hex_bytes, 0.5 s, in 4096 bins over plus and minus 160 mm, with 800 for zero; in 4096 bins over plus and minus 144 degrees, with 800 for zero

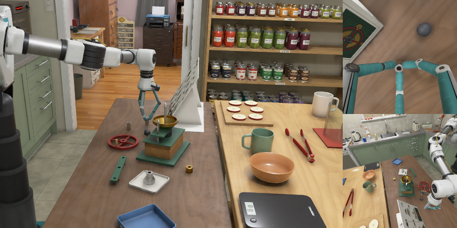R -100 654 1603, 0 100 0, -98 0 -18, 13, tips 0 -14 199, 11 6 199, -10 6 199. Base. Camera 700, 1 37 93, 100 -3 0

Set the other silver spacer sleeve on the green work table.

7FA7FF844800800800E6780078881B86E85082878C854826800800800
